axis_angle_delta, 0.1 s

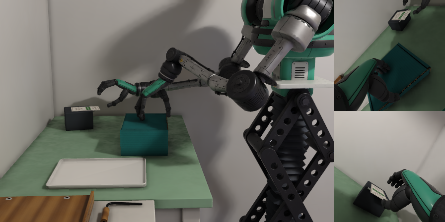R 641 -333 114, 80 17 -58, 56 13 82, 50, tips 15 14 124, 21 80 126, 4 79 125, -12 80 122, -27 82 109. L 439 -37 112, -12 2 -99, -98 18 13, 76, tips 15 -1 124, 21 -93 126, 4 -92 125, -13 -92 122, -27 -90 109. Base. Camera 477 1439 460, -5 -97 -22, -100 5 0

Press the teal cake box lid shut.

right position: 1.4 0.3 -2.0; gripper: 5.0; thumb: 0.0 0.0 0.0; index: 0.0 -0.1 -0.1; middle: 0.0 -0.1 0.0; ring: 0.0 -0.1 0.0; little: 0.0 -0.1 0.0
left position: 1.7 2.6 1.8; rotation: -0.19 -0.26 -0.95 4.1; gripper: 8.5; thumb: 0.0 0.4 0.0; index: 0.0 -0.4 -0.1; middle: 0.0 -0.6 0.0; ring: 0.0 -0.4 0.0; little: -0.1 -0.6 -0.2
base: 0.0 0.0 0.0
